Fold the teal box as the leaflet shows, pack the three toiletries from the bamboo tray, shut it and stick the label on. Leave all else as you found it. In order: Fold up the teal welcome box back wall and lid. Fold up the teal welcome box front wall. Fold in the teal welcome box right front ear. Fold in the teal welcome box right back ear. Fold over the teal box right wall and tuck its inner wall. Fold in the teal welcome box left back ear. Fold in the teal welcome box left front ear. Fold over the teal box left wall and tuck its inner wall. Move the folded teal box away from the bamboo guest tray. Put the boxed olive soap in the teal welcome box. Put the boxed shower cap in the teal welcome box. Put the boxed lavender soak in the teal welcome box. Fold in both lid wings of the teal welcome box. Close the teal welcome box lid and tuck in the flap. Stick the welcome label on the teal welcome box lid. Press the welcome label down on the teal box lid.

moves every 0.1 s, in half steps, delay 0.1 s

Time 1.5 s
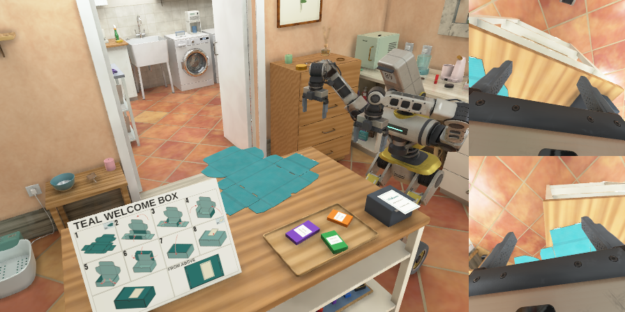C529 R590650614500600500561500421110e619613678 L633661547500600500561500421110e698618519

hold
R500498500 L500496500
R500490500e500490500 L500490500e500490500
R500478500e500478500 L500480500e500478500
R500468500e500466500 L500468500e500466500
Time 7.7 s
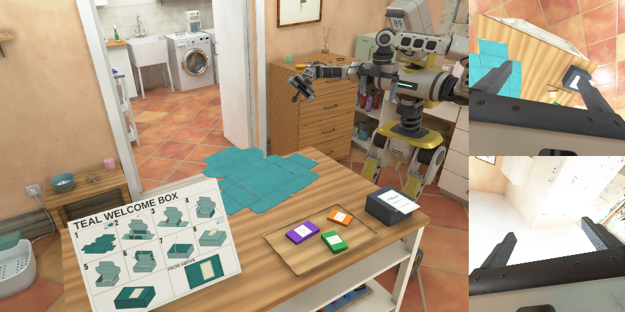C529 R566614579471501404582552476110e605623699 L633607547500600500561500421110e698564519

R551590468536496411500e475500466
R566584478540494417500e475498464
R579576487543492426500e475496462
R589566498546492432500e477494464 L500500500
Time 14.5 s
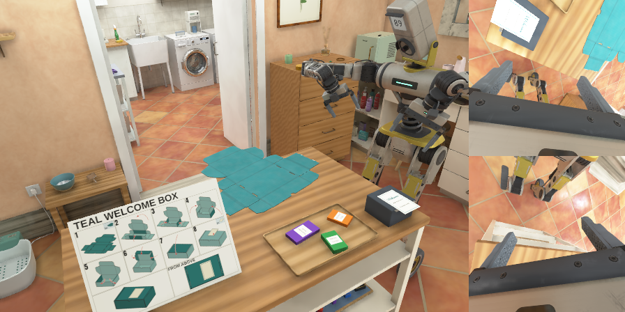C529 R627645608551585488573450453110e601611686 L638626496471594520437466569110e725584498

L500498502 B469502436
L498500502 B467502429
L500500502500502500500 B465503426
B465503425
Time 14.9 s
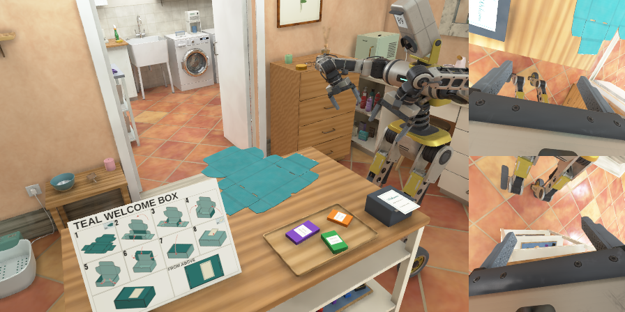C529 R639645632547585478562450439110e629611713 L627626520476594525452466581110e712584504

B465502427
B468502431
B472502439
B476501449
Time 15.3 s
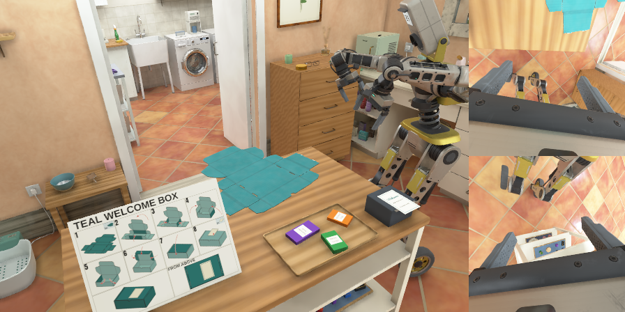C529 R656645653542585468548450428110e663611735 L621626546481594530470466589110e701584512

B482500461
L500500498 B488500474
B495501487
R498500496 L498502496500498500500 B502500493
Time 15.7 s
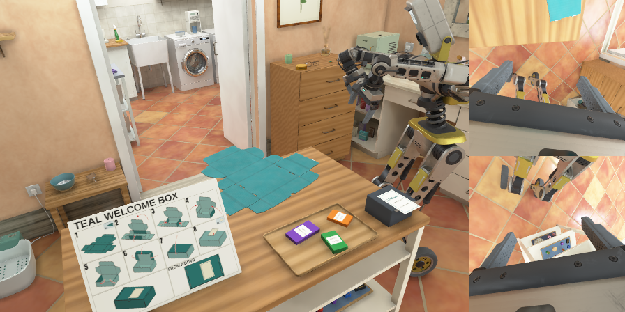C529 R664645660539585465542450424110e678611741 L620626557484594531478466591110e697584516

B511500488
B521499477
R496502504 B530499465
L496502502 B538498454
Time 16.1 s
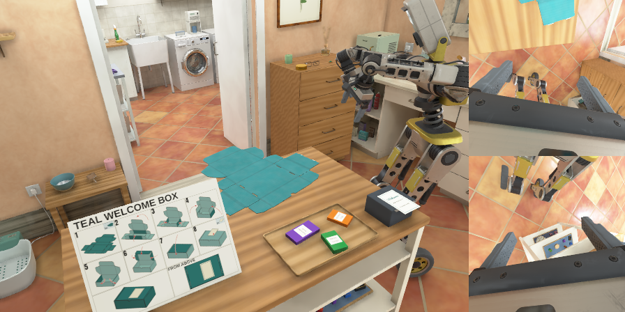C529 R658645665536585463537450422110e676611745 L608626564485594532483466592110e682584519

B545498445
R500500502 L498500504500502500500 B551497438
B557497431
B562496426
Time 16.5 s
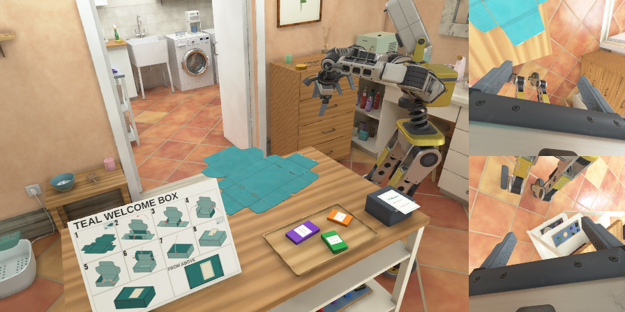C529 R646645677530585458524450417110e677611752 L581626585491594534498466594110e653584528

B565495423
B566495421
B566495420
B565495421
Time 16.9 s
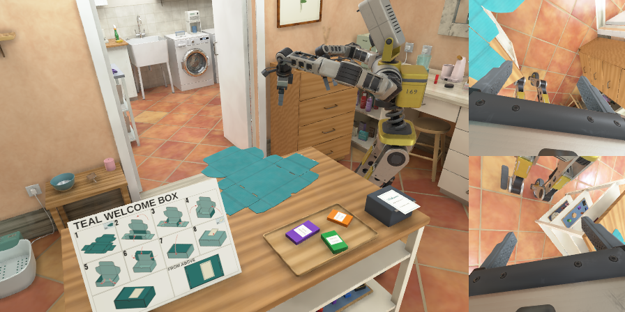C529 R630645702518585451502450413110e680611768 L543626631500594535523466591110e593584560

B563495424
B559496428
B554497434
B548497442
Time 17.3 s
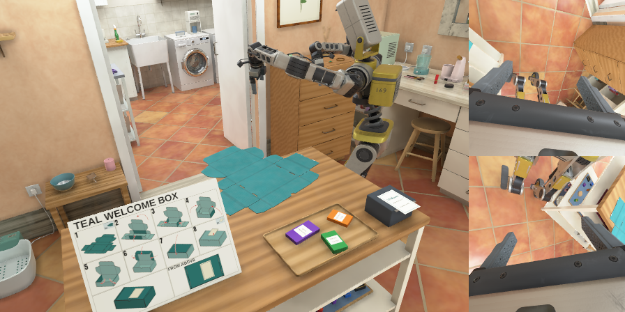C529 R623645723509585448485450415110e684611777 L524626670507594534540466585110e563584586

B542498450
B534499459
L500500496 B525500470
B516500481
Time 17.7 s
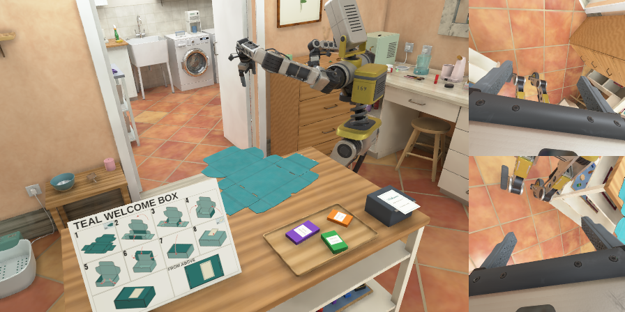C529 R620645740501585448473450418110e689611785 L514627702512594533552466578110e537584618

B507500492
R500500498 L502498496 B504500500
B507500507
L498500500500498500500 B514500513
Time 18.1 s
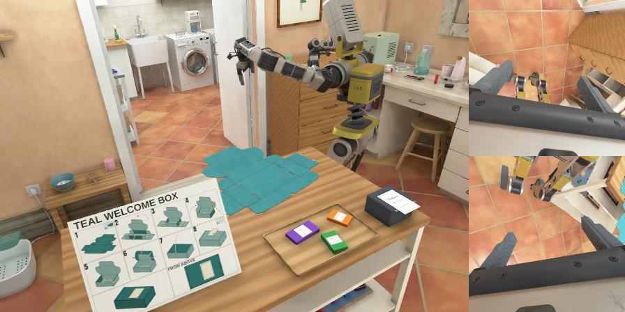C529 R619645742500585448472450418110e688611787 L513626704512594533553466578110e535584620

B521500519
B527501524
R498500500 B533501529
L498500498 B538501534
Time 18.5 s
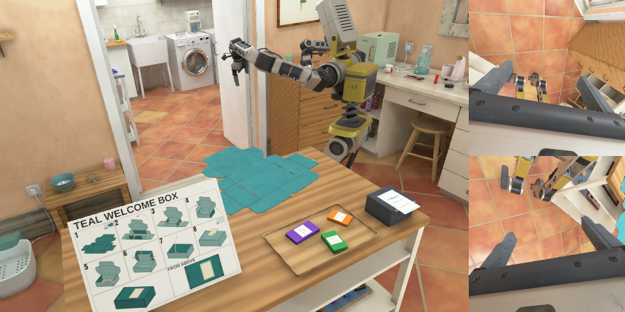C529 R606645747504585448478450416110e671611796 L502626702509594534547466582110e530584620

B544501539
R498500500 B548502544
B553503548
B557503552
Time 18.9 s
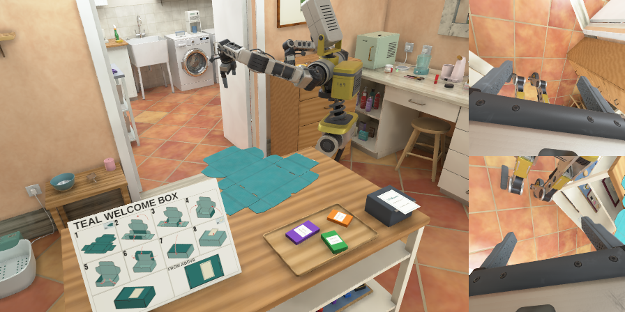C529 R579645753511585449489450414110e638611811 L483626695505594535536466587110e521584618

B561503555
B564503558
B567504561
L500502498 B569504564
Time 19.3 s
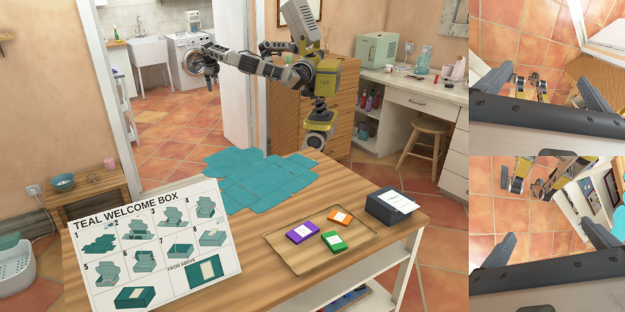C529 R543645757519585451504450414110e591611823 L458626683499594535520466592110e510584613

B571504565
B573504566
B574505567
L498500498 B574505568
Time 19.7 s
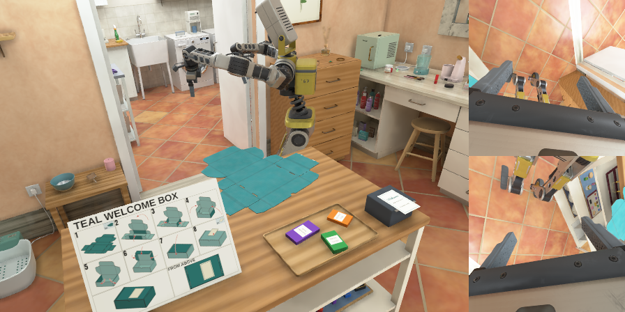C529 R502645753529585456521450416110e536611828 L434626664492594534502466594110e498584605

B574505568
B574505568
B573504566
B571504565
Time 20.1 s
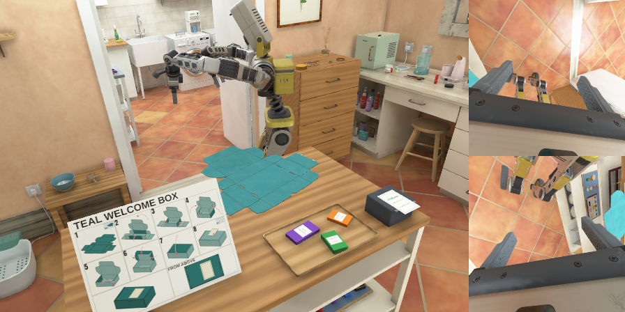C529 R467645743536585462535450421110e494611824 L415626643486594532485466593110e490584598

B569504563
B566504560
B563503557
B559503554
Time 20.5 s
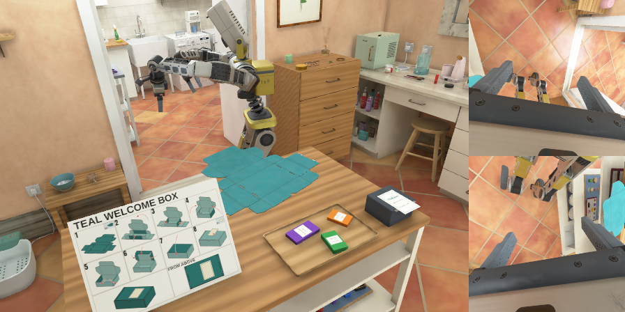C529 R428645723543585470551450430110e432611806 L398626615480594529466466588110e480584585

B556503551
B551502547
L500500500 B547501543
B541501538
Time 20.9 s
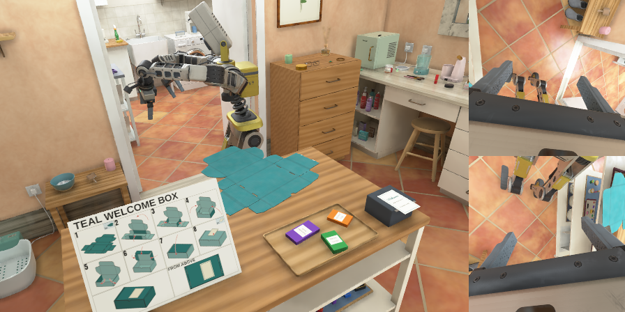C529 R405645706547585477560450438110e397611787 L390626594476594526454466582110e475584576

B536501533
B530501528
L500500502 B525501522
B519500517
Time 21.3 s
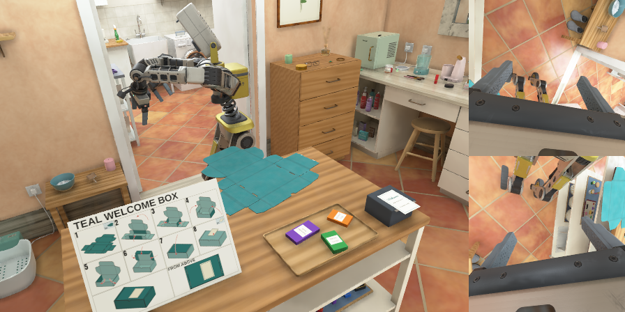C529 R392645693549585481565450443110e377611774 L387626580474594523447466578110e473584570

R500500502 B513500512
B506500506
L502498502 B502500504
B503500510
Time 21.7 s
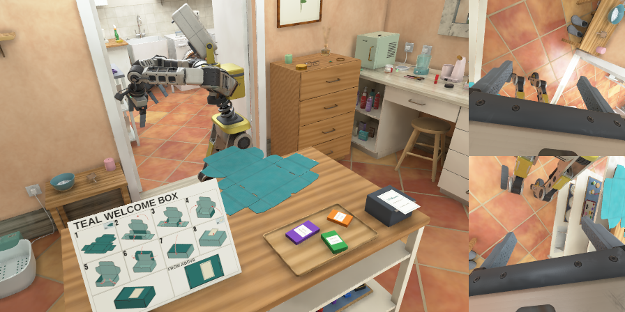C529 R389645690549585482567450445110e372611770 L387626577473594523445466576110e473584568

B506500520
B509500531
R500500498 L500502496 B512500540
L502500498 B514501549
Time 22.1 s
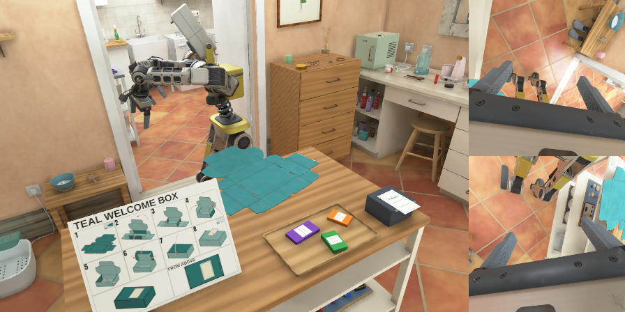C529 R386645683550585485570450449110e366611764 L392626570472594521440466573110e477584568

R500500498 B516501557
B518501565
L502500498 B520501571
B521502575
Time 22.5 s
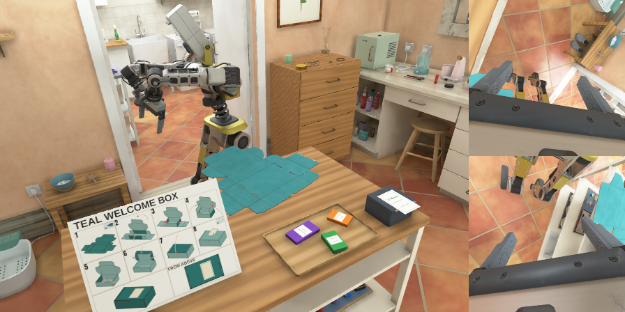C529 R383645661552585496579450465110e345611734 L412626552468594514427466559110e497584567

B522502578
B523502580
B523501581
B522501581
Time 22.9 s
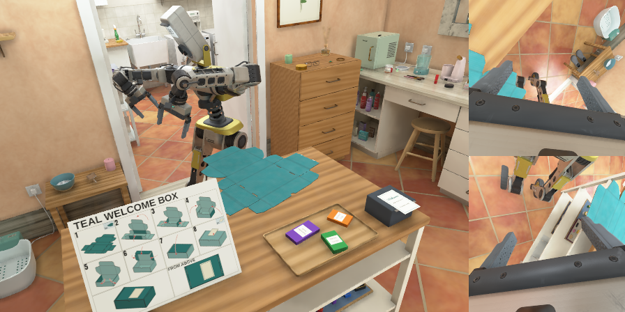C529 R384645638552585507585450482110e333611706 L435626538466594508416466543110e512584569

B522502579
B521502575
B520501571
B518501565
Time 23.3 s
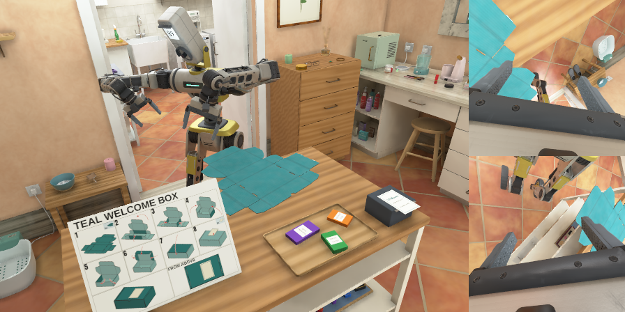C529 R392645612548585520586450504110e325611659 L466626527465594499408466520110e536584579

B516501558
B514501550
B512500542
L498500500 B509500532
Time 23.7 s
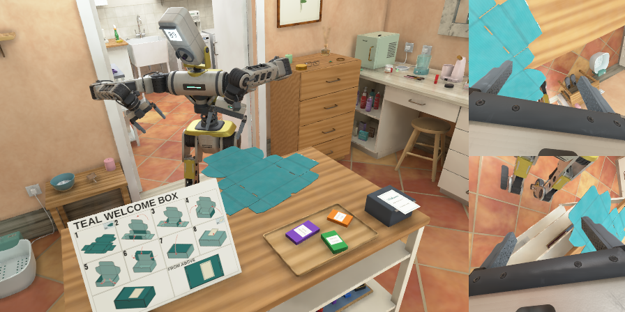C529 R400645597545585527585450517110e326611634 L486626525466594493406466505110e547584587

L496500500 B506500522
B503500512
R498500502
R498500502 L498500502 B500500501
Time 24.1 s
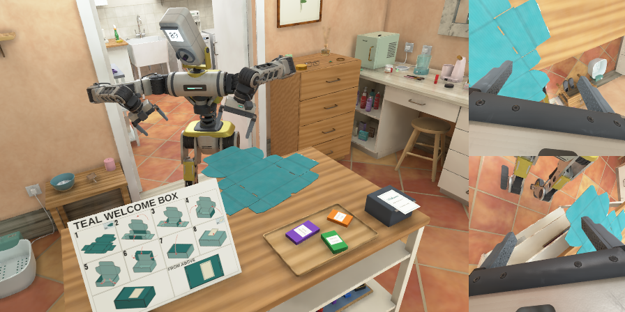C529 R402645593544585529584450521110e327611627 L492626525466594492406466501110e550584589

B501500503
B502500505
B502500507
B502500508
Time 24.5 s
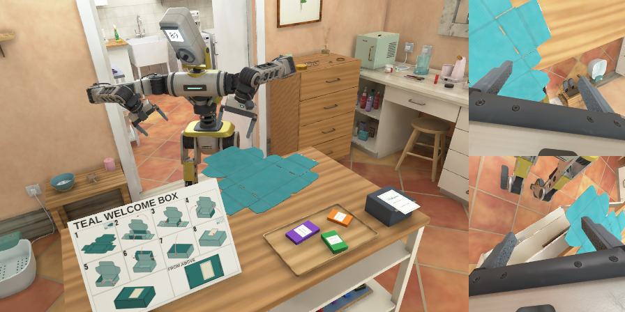C529 R403645592543585529584450522110e327611625 L493627525466594491406466500110e550584590

L500498500 B503500510
B504500511
B504500513
B504500514
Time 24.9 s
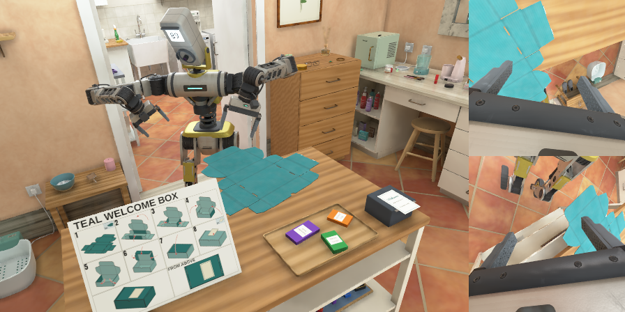C529 R405645589542585531583450525110e328611619 L497626525466594490406466497110e552584592

B504500515
B504500515
B504500516
B505500517
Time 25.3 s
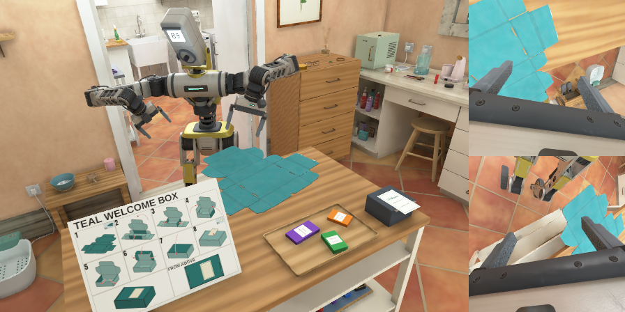C529 R408645585541585533582450529110e330611612 L503626525467594489406466493110e555584595

B505500518
B505500518
B505501518
B505501518
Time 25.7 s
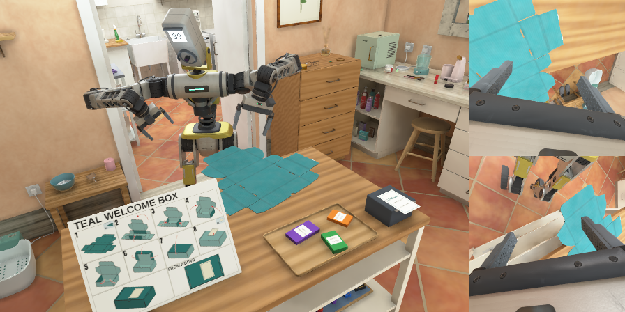C529 R411645582539585535580450532110e332611606 L509626526467594487407466488110e558584597

B505500517
B505500517
B505500516
B504500516
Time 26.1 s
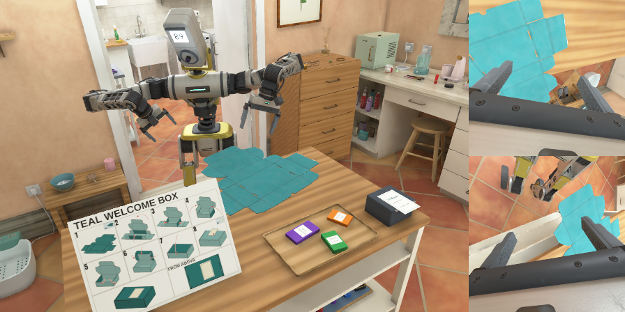C529 R416645577537585537578450537110e336611595 L517626527468594485408466483110e561584602

B504500515
B504500514
B504500512
B503500511
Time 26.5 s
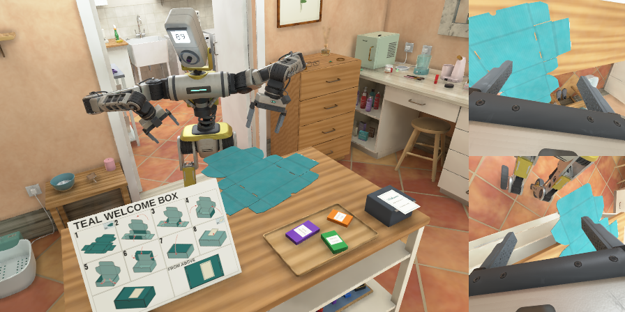C529 R419645574536585538577450540110e338611590 L522626528469594484408466479110e563584604

B502500510
B502500509
B502500507
B502500505
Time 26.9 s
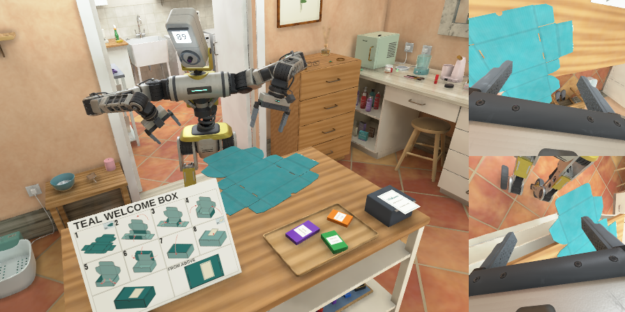C529 R421645572535585539576450542110e340611585 L525626530469594483409466477110e565584607

B501500503
hold
hold
B500500501
hold
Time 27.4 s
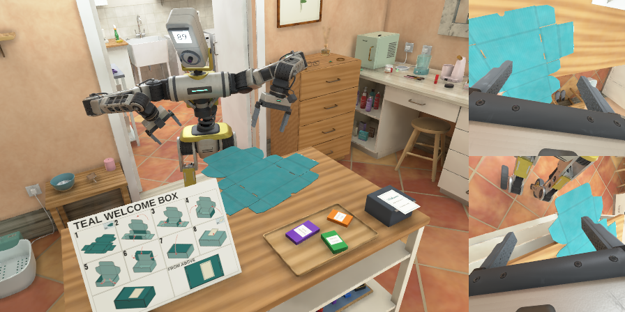C529 R422645572534585539575450543110e340611584 L526626530469594483409466476110e565584607

B501500502
B501500503
B501500503
B501500504
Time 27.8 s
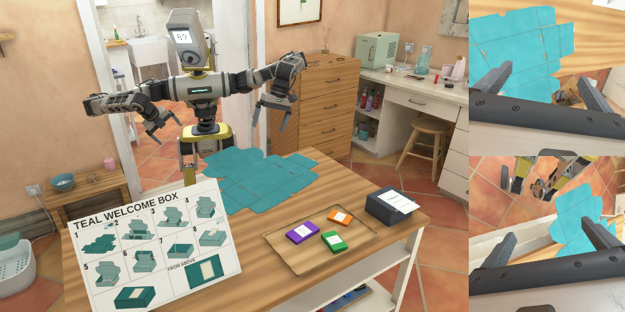C529 R422645571534585540575450543110e341611583 L527626530470594483409466476110e565584608

B501500504
B501500505
B502500505
B502500506
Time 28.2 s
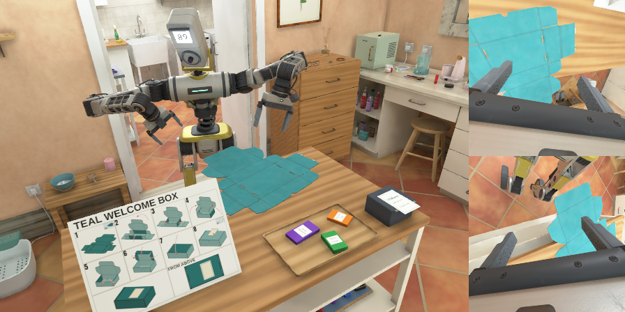C529 R423645571534585540574450544110e342611581 L529626531470594482410466474110e566584609

B502500506
B502500507
B502500507
B502500507
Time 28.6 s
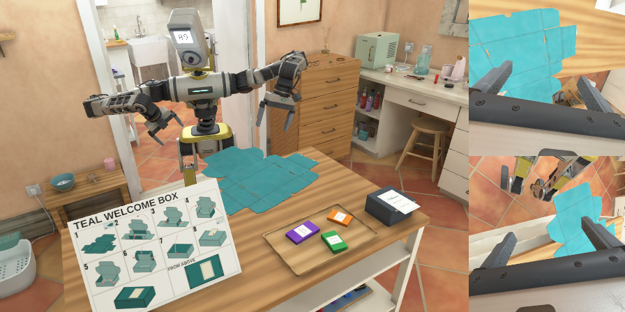C529 R425645569533585541574450546110e344611578 L531626531470594482410466473110e567584610

B502500508
B502500508
B502500508
B502500508
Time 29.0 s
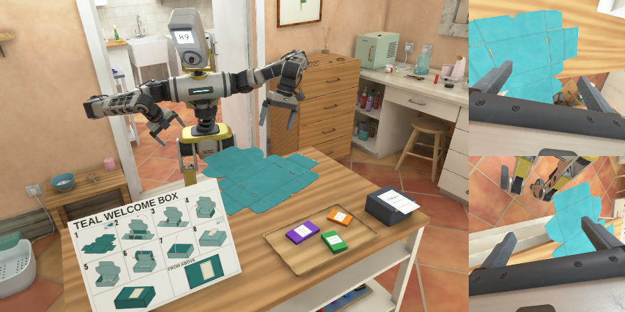C529 R427645568532585541573450547110e345611575 L533626532470594481411466471110e568584612

B503500509
B503500509
B503500509
B502500509
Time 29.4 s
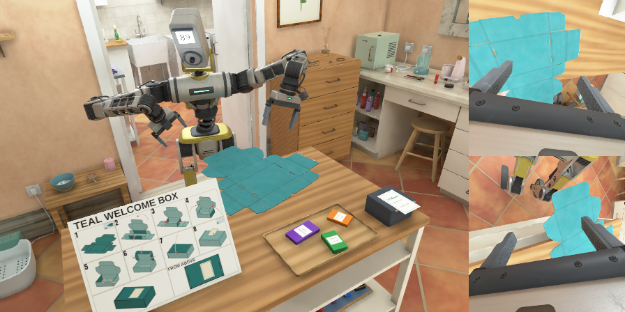C529 R429645566531585542571450549110e348611571 L537626533471594480412466468110e569584614

B502500509
B502500509
B503500509
B503500509
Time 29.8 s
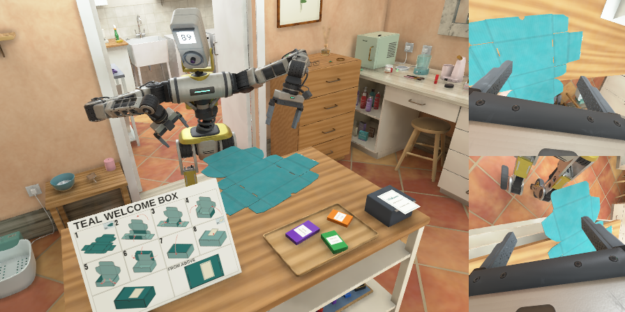C529 R432645564530585543570450551110e350611567 L540626535472594480412466466110e570584616

B503500509
B502500509
B502500508
B502500508
